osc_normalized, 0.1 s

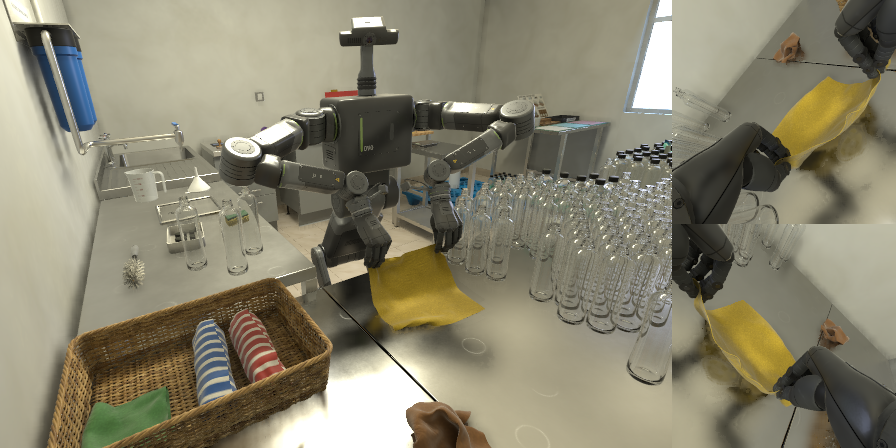R 346 -175 122, -10 -2 -99, 98 18 -10, 0, tips 13 46 125, 22 49 125, 1 51 127, -13 47 122, -28 49 110. L 360 30 121, -10 3 -99, -95 30 10, 0, tips 15 -49 121, 22 -55 126, 4 -54 124, -12 -49 122, -27 -51 109. Base. Camera 1111 -640 604, -84 38 -38, 43 90 -4

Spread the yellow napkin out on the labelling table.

[-0.011, 0.002, 0.013, 0.000, 0.000, 0.000, 1.00, 0.000, 0.000, 0.000, 0.000, 0.000, 0.000, 0.000, 0.000, 0.000, 0.000, 0.000, 0.000, 0.000, 0.000, 0.000, -0.008, 0.000, 0.011, 0.000, 0.000, 0.000, 0.99, 0.000, 0.000, 0.000, 0.000, 0.000, 0.000, 0.000, 0.000, 0.000, 0.000, 0.000, 0.000, 0.000, 0.000, 0.000, 0.000, 0.000, 0.000]
